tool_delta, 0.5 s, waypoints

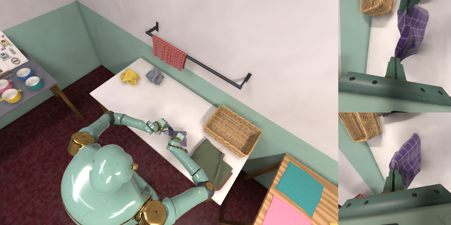R 149 1109 470, 31 70 65, -45 71 -55, 3. L 52 1112 547, 57 70 42, -46 70 -55, 2. Base. Camera 1288, 5 86 51, 100 -6 0

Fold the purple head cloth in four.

R496505477493500501501 L504505477492500499501
